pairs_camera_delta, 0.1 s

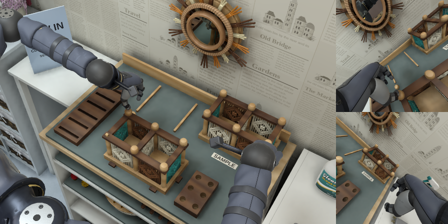R 223 151 1074, -1 65 76, 47 -67 58, 21, tips 15 22 125, 16 72 126, 6 43 74, -10 41 66, -21 39 60. L -109 -32 1295, 0 66 75, -60 60 -53, 20, tips 15 -22 123, 15 -72 126, 7 -43 74, -10 -41 66, -21 -39 60. Base. Camera 1931, 1 -65 -76

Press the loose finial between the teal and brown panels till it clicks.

R: position x=+0 y=+1 z=+1 grip=-1 thumb thumb_x=+0 thumb_y=+0 thumb_z=+0 index index_x=+0 index_y=-1 index_z=+0 middle middle_x=+0 middle_y=+0 middle_z=+0 ring ring_x=+0 ring_y=+0 ring_z=-1 little little_x=+0 little_y=+0 little_z=+0 | L: position x=-2 y=+16 z=+23 rotation rx=+0.9 ry=-0.5 rz=+0.2 grip=+2 thumb thumb_x=+0 thumb_y=+2 thumb_z=+1 index index_x=+0 index_y=+0 index_z=+0 middle middle_x=+0 middle_y=+0 middle_z=+0 ring ring_x=+0 ring_y=+0 ring_z=-1 little little_x=+0 little_y=+0 little_z=+0 | base forward=+0 left=+0 turn_left=+0.0
